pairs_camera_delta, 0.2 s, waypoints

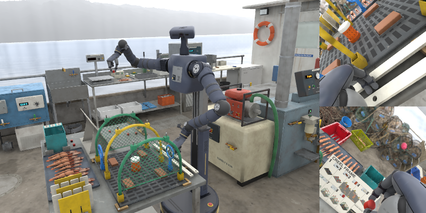R -362 -280 1827, 3 96 29, -81 20 -55, 5, tips 15 33 124, 15 61 125, 7 45 64, -10 42 57, -22 41 52. L 110 336 1632, 3 96 29, 88 -16 45, 35, tips 15 -22 125, 24 -73 126, 6 -71 125, -10 -40 67, -21 -39 59. Base. Camera 829, -3 -96 -29

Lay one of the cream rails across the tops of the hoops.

R: position x=-1 y=+1 z=-1 rotation rx=+0.1 ry=+0.0 rz=-0.1 grip=-5 thumb thumb_x=+0 thumb_y=+8 thumb_z=-2 index index_x=+1 index_y=-8 index_z=-2 middle middle_x=+0 middle_y=+0 middle_z=+0 ring ring_x=+0 ring_y=+0 ring_z=+0 little little_x=+1 little_y=-1 little_z=+1 | L: position x=+0 y=+2 z=+0 rotation rx=+0.2 ry=+0.1 rz=-0.3 grip=+2 thumb thumb_x=+0 thumb_y=+0 thumb_z=+0 index index_x=+0 index_y=+0 index_z=-1 middle middle_x=+0 middle_y=-3 middle_z=+1 ring ring_x=+0 ring_y=+0 ring_z=+0 little little_x=+0 little_y=-1 little_z=+0 | base forward=+0 left=+0 turn_left=+0.0
